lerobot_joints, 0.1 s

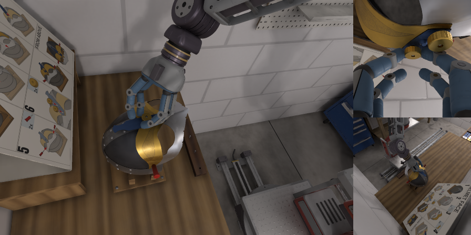R joints 45 48 84 49 54 155, 765 -360 274, 48 38 -79, -62 79 0, 22, tips 18 -17 147, 18 20 147, -18 18 147, -18 -17 147. Torso joints 559. Base. Camera 821 -94 702, -26 -48 -83, -95 26 15
{"j1.pos": 44.8, "j2.pos": 47.8, "j3.pos": 84.3, "j4.pos": 48.8, "j5.pos": 54.3, "j6.pos": 155.3, "grip.pos": 17, "thumb_x.pos": 18.3, "thumb_y.pos": -17.4, "thumb_z.pos": 146.9, "index_x.pos": 18.4, "index_y.pos": 20.4, "index_z.pos": 147.3, "middle_x.pos": -18.4, "middle_y.pos": 18.5, "middle_z.pos": 147.0, "ring_x.pos": -18.4, "ring_y.pos": -17.1, "ring_z.pos": 146.6, "t1.pos": 558.8, "forward.pos": 0.0, "left.pos": 0.0, "turn_left.pos": 0.0}

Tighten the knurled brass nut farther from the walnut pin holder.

{"j1.pos": 44.8, "j2.pos": 47.8, "j3.pos": 84.3, "j4.pos": 48.8, "j5.pos": 54.3, "j6.pos": 155.3, "grip.pos": 16, "thumb_x.pos": 18.3, "thumb_y.pos": -17.4, "thumb_z.pos": 145.9, "index_x.pos": 18.4, "index_y.pos": 20.2, "index_z.pos": 146.8, "middle_x.pos": -18.4, "middle_y.pos": 12.5, "middle_z.pos": 147.0, "ring_x.pos": -18.4, "ring_y.pos": -12.1, "ring_z.pos": 146.6, "t1.pos": 558.8, "forward.pos": 0.0, "left.pos": 0.0, "turn_left.pos": 0.0}
